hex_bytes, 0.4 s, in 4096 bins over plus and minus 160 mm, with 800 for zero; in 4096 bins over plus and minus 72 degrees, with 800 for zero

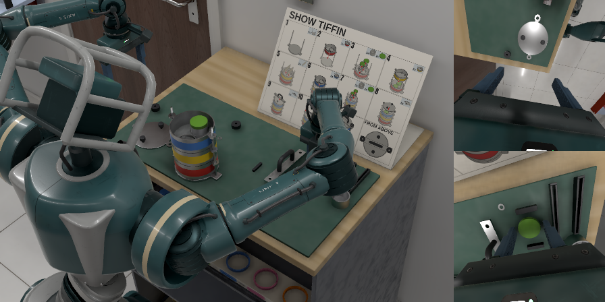R 176 1149 1172, 1 100 0, 77 -1 -63, 55. L -318 979 1378, 0 100 0, -65 0 -76, 100. Base. Camera 1177, -4 68 73, 100 6 0

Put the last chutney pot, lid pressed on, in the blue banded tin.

8047FF82080080080080580080080080080080017A800800800
